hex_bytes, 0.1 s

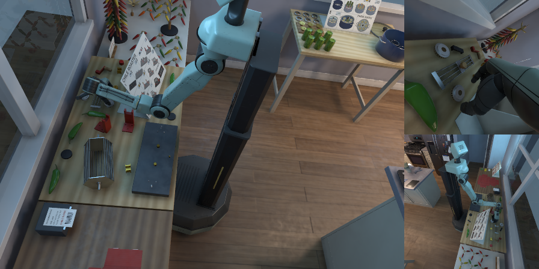R -347 1285 1105, 33 94 8, -26 0 97, 43, tips 20 13 149, 20 98 150, 8 53 90, -14 48 80. Base. Camera 1352, 12 81 57, 99 -15 0

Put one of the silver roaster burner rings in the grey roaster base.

80780B8138008008009F5800800800800800800800800800800800800800800800
